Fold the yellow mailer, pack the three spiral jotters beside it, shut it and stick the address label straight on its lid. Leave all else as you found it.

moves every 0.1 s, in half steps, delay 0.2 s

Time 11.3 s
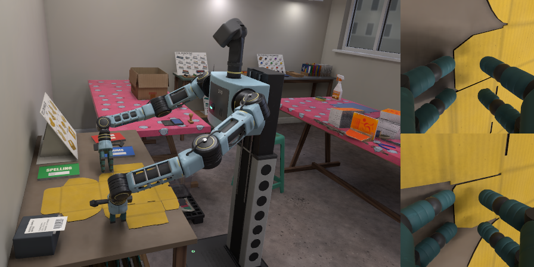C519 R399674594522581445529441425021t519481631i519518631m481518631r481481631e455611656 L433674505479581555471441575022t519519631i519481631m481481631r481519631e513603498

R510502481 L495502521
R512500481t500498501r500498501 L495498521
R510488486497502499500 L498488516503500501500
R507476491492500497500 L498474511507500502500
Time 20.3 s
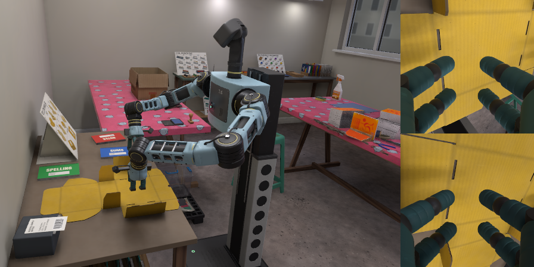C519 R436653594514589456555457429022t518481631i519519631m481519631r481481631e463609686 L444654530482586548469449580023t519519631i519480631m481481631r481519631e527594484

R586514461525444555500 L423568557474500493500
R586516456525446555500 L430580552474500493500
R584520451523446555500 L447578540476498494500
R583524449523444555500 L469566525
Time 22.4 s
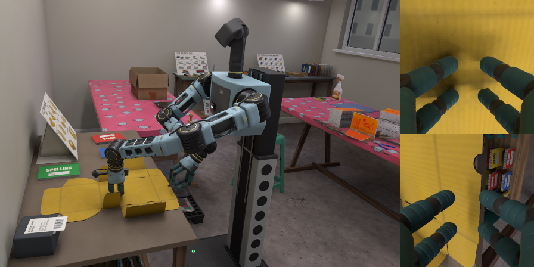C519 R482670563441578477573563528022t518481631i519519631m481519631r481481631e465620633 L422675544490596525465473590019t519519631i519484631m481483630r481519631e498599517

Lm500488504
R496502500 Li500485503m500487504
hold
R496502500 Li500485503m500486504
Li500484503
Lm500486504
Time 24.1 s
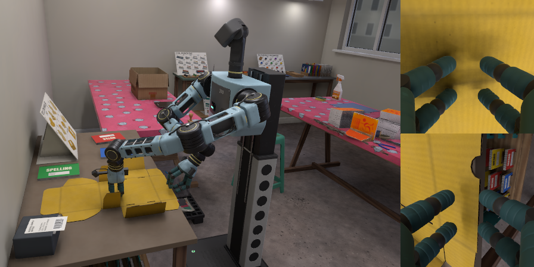C519 R480674562441578477573563528022t518481631i519519631m481519631r481481631e466620634 L422675545490596525465473590021t519519631i519482631m481482631r481519631e498599517

R485500495 Lm500485504
R488494496500500504500
R490486497498500507500 Lm500485504
R490476497496500512500i500497500
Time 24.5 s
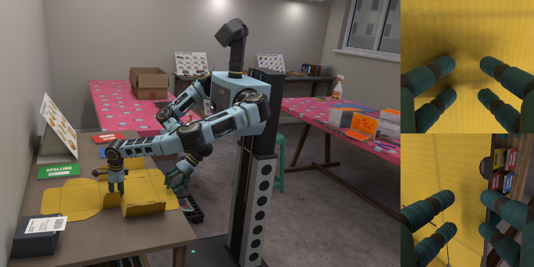C519 R478674562442578477573563528023t518481631i519520631m481520631r481481631e465619634 L422675545490596525465473590022t519519631i519481631m481481631r481519631e498599517

R490466497494500517500i500495500m500496500
R485458495493500520500i500494499m500494499
R478456493491502523500i500492499m500492499 Lm500484504
R468454489490502525500i500489498m500490498
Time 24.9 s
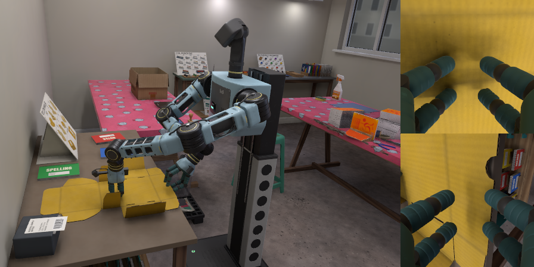C519 R478670561438574476569567527027t518481631i519525632m481524632r481481631e464619633 L422675545490596525466473590022t519519631i519481631m481481631r481519631e498599517

R458458484489502528500i500487498m500488498
R447466479488500530500i500485497m500486497
R439478476488500530500i500486497m500487497 L506526498502500499500
R432492474492500524500i500491498 Li500486502
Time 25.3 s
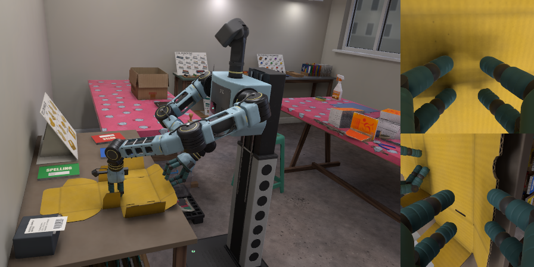C519 R475662561429565473561576523028t518481631i519525632m481524632r481481631e463616631 L422675545490596525466473590024t519519631i519479631m481481632r481519631e498599517

R432500474i500500501m500501500 Lm500485503
R435504476500500500500i500505501m500505501 Li500486502
R433512476504500488500i500507502m500506502 Li500486503
R435522476507500478500i500506501m500505501 Li500486503
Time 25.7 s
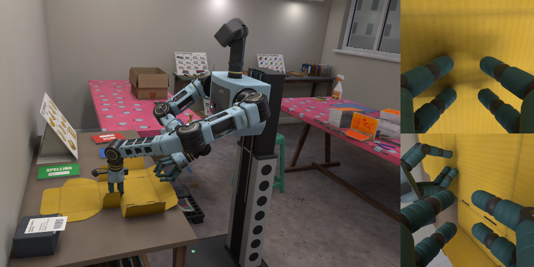C519 R465659556421554470550584519014t518481631i519512629m481512629r481481631e461613630 L422675545490596525466474590024t519519631i519480631m481481631r481519631e498599517

R439530476509500473500m500503501
R450532481508500476500 Li500487503m500484503
R463528486507498480500
R478520493504498488500
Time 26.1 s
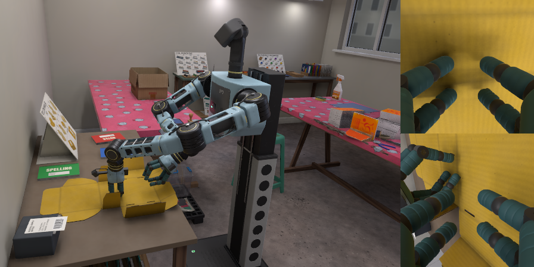C519 R454662552426562473558579522021t518481631i519518631m481518631r481481631e459611632 L422675545490596525466474590023t519519631i519480631m481481631r481519631e498599517

R490510497t500497500i500503500m500503500r500497500
R500486500502500493500 Lm500483503
R505460502504500488500i500503500m500504500r500497500 Li500488503
R509440507506500483500t500497500i500504500m500504500r500496500
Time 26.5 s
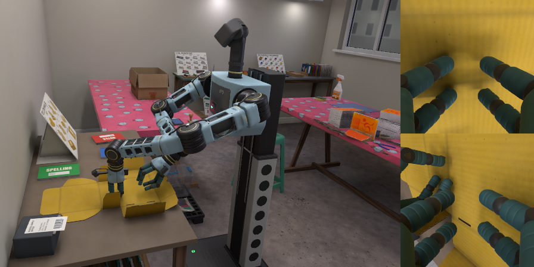C519 R450666551432569474564573525022t518480631i519519631m481519631r481481631e458610633 L422675545490596524466474590023t519519631i519480631m481482631r481519631e498599517

R512434510508500482500t500497500
R518436514508500482500t500495500i500505500m500505500r500495500e482470505
R523440515508500482500i500504500r500496500
R518458513507500485500
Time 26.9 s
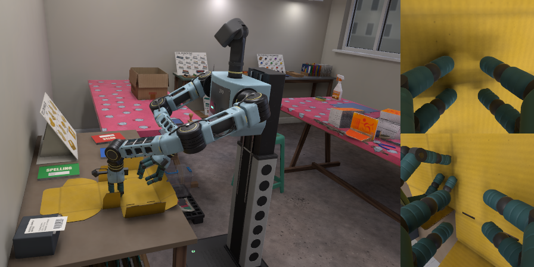C519 R451658552438575476570566527030t518476631i519523631m481523631r481477631e456607635 L422675545490596524466474590023t519519631i519480631m481482631r481519631e498599516

R509478507
Li500489504m500482503
hold
hold
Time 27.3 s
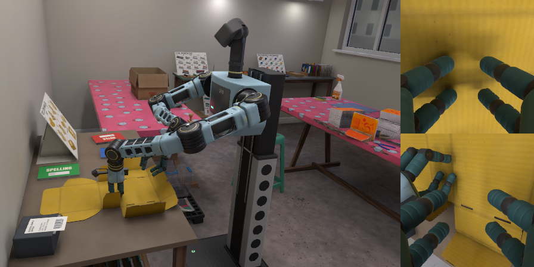C519 R454650554445581479575559529038t518473631i519527631m481527631r481473631e454604635 L422675545490596524466474590023t519519631i519480631m481482631r481519631e498599516

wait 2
R499502498
hold
Li500489503
Lm500481503
hold
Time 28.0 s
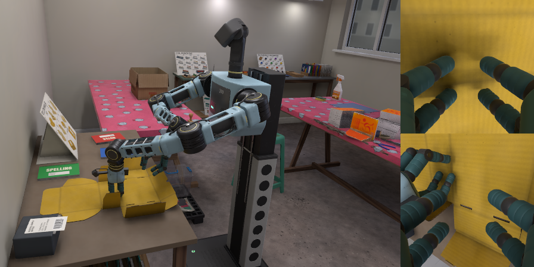C519 R455650554445581479576559529038t518473631i519527631m481527631r481473631e454604635 L422675545489596524465474590023t519519631i519480631m481482631r481519631e498599516

hold
R509502501499500503500t500502499i500497499m500497499r500503499 Li500490503
R521504505t500508498i500488497m500488497r500511497
R536508510498500505500t500505500i500495500m500495500r500505500
R547512512498500507500t500503499i500495499m500495499r500505499
R553516514497500508500t500511497i500484495m500484495r500516495
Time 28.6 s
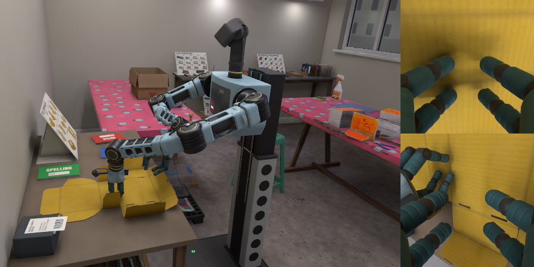C519 R457650555444580479575560529029t518477630i519522630m481522630r481478630e454604635 L422675545489596524465474590023t519519631i519480631m481482631r481519631e498599516

R554518514497500508500t500503499i500495499m500495499r500504499 Lm500480503
R553520514497500508500t500512496i500482493m500482493r500518493
R549522516497500508500t500499501i500500501m500500501r500500501
R546524514497500508500t500507498i500489496m500489496r500512496
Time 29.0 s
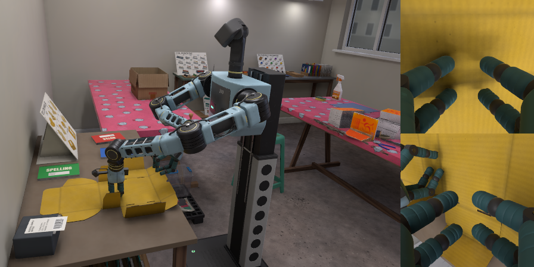C519 R466652557441577477572564528012t518484629i519512628m481512628r481487628e456607633 L422675545489596524465474590023t519519631i519480631m481481631r481519631e498599516

R544526515498500507500t500493504i500512505m500512505r500489505
R542528516498500507500
R540532515497500508500 Li500491503
R537536514497500508500
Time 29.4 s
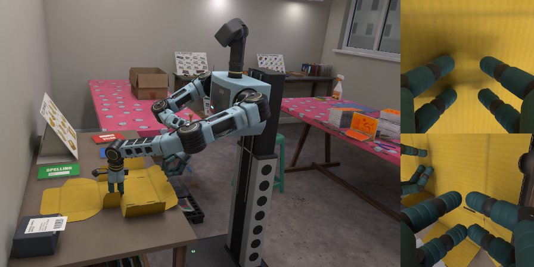C519 R474656560437574476569568526007t518486629i519509628m481510628r481490628e459610631 L422675545489596524465474590023t519519631i519480631m481481631r481519631e498599516

R532540511497500510500 Lm500479503
R523544509499500509500
R515546505498500507500
R503544503498500505500
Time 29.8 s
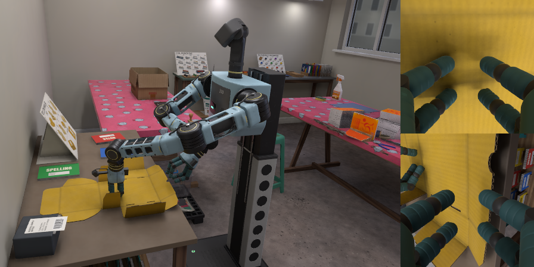C519 R480662562433569474565572525021t518481631i519519631m481519631r481482631e462614629 L422675545489596524465474590023t519519631i519480631m481481631r481519631e498599516

R497538499498500505500
R493530498
R492520497499500503500
R493512498
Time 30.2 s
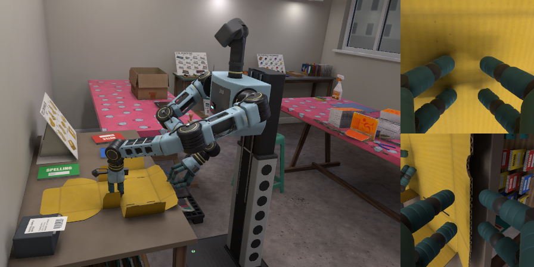C519 R481669563430566473562575524022t518481631i519519631m481519631r481482631e465617628 L422675545489596524465474590023t519519631i519480631m481481631r481519631e498599516

Li500492503
Lm500478503
hold
hold
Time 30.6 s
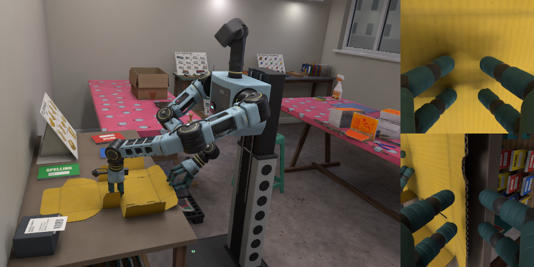C519 R480671562430566473561575524022t518481631i519519631m481519631r481482631e466617628 L422675545489596524465474590023t519519631i519480631m481481631r481519631e498599516

R490504495
R480504493
R472502489
R470496488
R470484488
R467472487 Lm500477503
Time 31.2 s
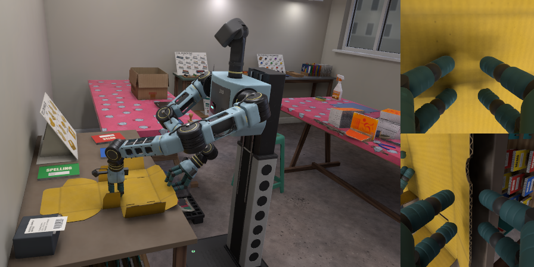C519 R478671562430566473561575524022t518481631i519519631m481519631r481482631e465617629 L422675545489596524465474590023t519519631i519480631m481481631r481519631e498599516

R465464488
R463462486
R458462484 Li500493503
R452466480i500498500m500498500
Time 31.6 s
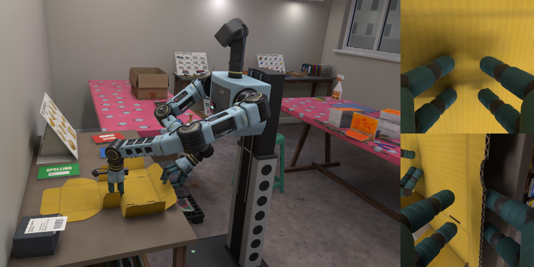C519 R473668560430566473561575524023t518481631i519520631m481520631r481482631e462614630 L422675545489596524465474590023t519519631i519480631m481482631r481519631e498599516

R447474478 Li500493502
R439484476i500497499
R437496475500500500500i500496499m500496499
R437506475499500498500
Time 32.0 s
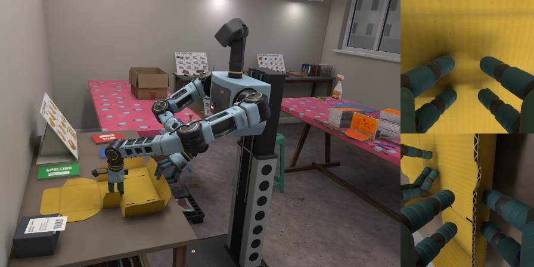C519 R466662557430566473562575524024t518481631i519521631m481521632r481482631e459610631 L422675545490596524465474590023t519519631i519480632m481481631r481519631e498599517

R439516476501500497500i500495499m500495499 Lm500476503
R443524479500500496500
R451528482 Li500494502
R461530487501500497500i500499500m500495499
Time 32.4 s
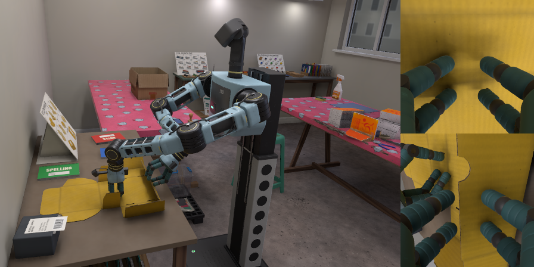C519 R457662553431567474563574524023t518481631i519520631m481521631r481482631e457608631 L422675545490596524465474590023t519519631i519480631m481481631r481519631e498599517

R473524491i500502500m500496499
R479514495501502497500t500497500i500506501m500499500r500497500
R483490496502502495500m500501501
R489466500505502490500t500495499i500511502m500505501r500494500 Li500495502
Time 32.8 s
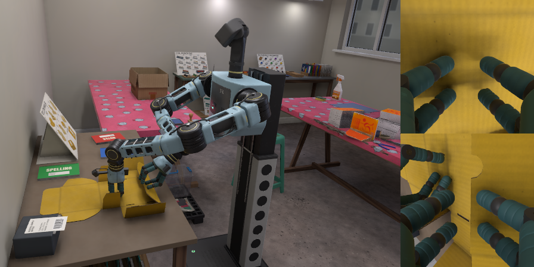C519 R452665551433569473564572525019t518481631i519516630m481518630r481482631e457608632 L422675545489596524466474590023t519519631i519480631m481480631r481519631e498599517

R497448503507500485500t500497500i500510502m500506502 Lm500478503
R508438510506500483500t500495500i500510501m500508501r500494500 Li500495502
R516438515508500482500m500507500 Li500495502
R519444516506500483500i500501500m500505500
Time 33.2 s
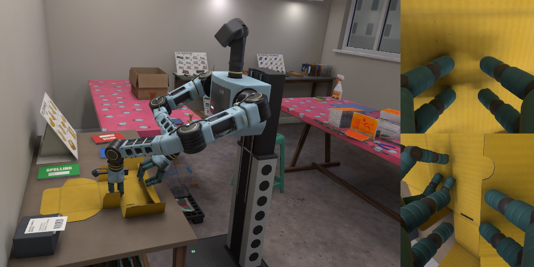C519 R451660551437573476568568526033t518476631i519525631m481521631r481477631e455605633 L422675545490596524465473590023t519519631i519480631m481481631r481519631e498599516

R515462511506500487500m500502500
Ri500496500
R503494501
Li500496502
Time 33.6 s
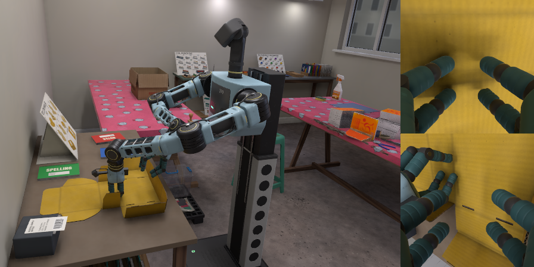C519 R454651554444580478575560529041t518473631i519530632m481528631r481473631e453602635 L422675545490596524465474590023t519519631i519480631m481481631r481519631e498599516

hold
Lm500478503
R512504508497512493500t500497500i500503500m500502500r500497500
R534510521491532478500
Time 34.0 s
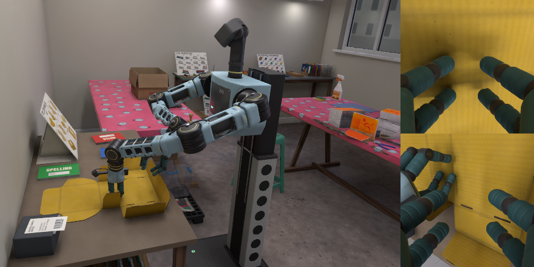C519 R454650554445581479575559529038t518473631i519528632m481528631r481473631e453601635 L422675545490596524465474590023t519519631i519481631m481481631r481519631e498599516

R552516536485550465500t500495500i500505500m500505500r500495500
R558518546482558458500t500496500r500496500
R550514554480562454500t500494500i500506500m500506500r500494500
R537508559480564454500t500496500
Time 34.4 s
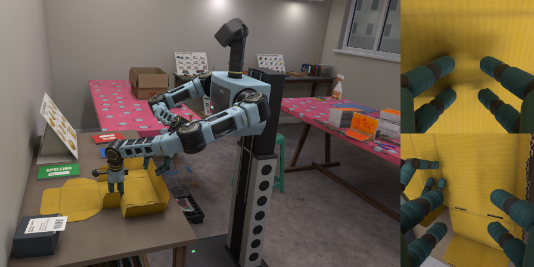C519 R459651557451585483584552515044t518470631i519530632m481530631r481470631e454605636 L422675545490596524465474590022t519519631i519481631m481481631r481519631e498599516

R522502562480564454500t500494500i500506500m500506500r500494500e509534569 Lm500478504
R508498566480564454500t500496500
R495494566482564453500t500494500i500506500m500506500r500494500
R485490568482564453500t500496500
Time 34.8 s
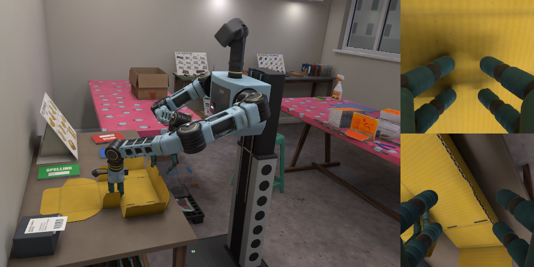C519 R467653567469594486593528477055t518464631i519535632m481535631r481465631e457613644 L422675545490596524465474590022t519519631i519481631m481481631r481519631e498599516

R477488569482564453500t500495500i500506500m500506500r500494500 Lm500477504
R473488568480564454500
R471490569480564454500t500496500i500505500m500505500r500495500
R469492572480564454500
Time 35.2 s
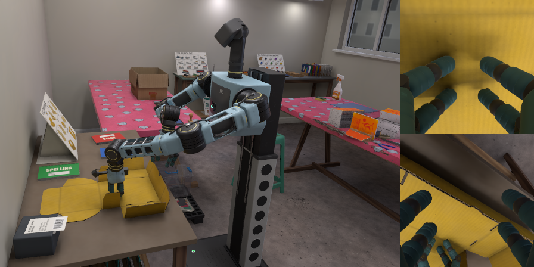C519 R466651578490598483582498442066t518459631i519541632m481541631r481459631e459616660 L422675544490596524465474590022t519519631i519481631m481481631r481519631e498599516

R473506570482558458500
R480526565484550463500
R491542555490536474500
R499550541494522485500
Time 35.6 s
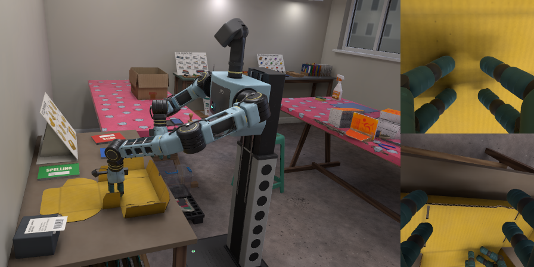C519 R462650590508595471551472419074t518455631i519545632m481545631r481455631e465616679 L422675545490596524465474590022t519519631i519481631m481481631r481519631e498599517

R504546528
R505540518
R504528511 Li500496502
hold
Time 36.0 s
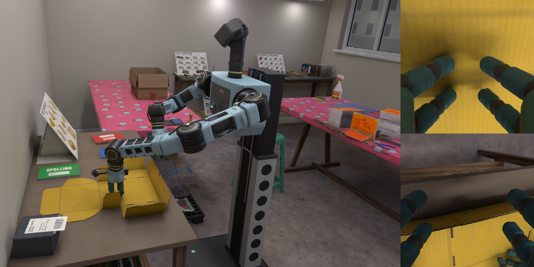C519 R461657598513593465534462414074t518455631i519545632m481545631r481455631e472614691 L422675545490597524465474590023t519519631i519481631m481481631r481519631e498599517

hold
hold
hold
R479500491
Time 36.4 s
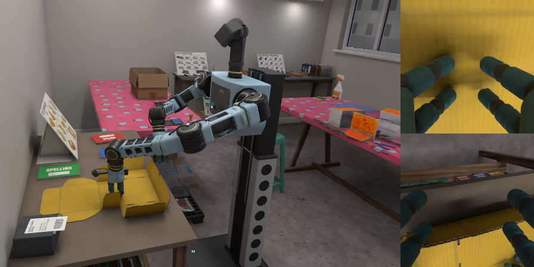C519 R462660600513593465533462414074t518455631i519545632m481545631r481455631e473614693 L422675545490597524465474590023t519519631i519481631m481481631r481519631e498599517

R462500485
R447500479 Li500497502
R444500476
R443502473
R442502466
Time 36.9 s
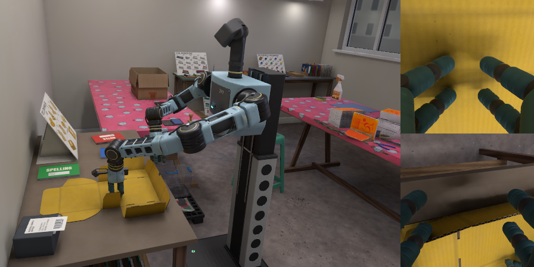C519 R457660598514593465533462414074t518455631i519545632m481545631r481455631e471615690 L422675545490597524465474590023t519519631i519481631m481481631r481519631e498599517

R443502457
R445502452503500501500
R455506449513500506500
R464514450526500512500
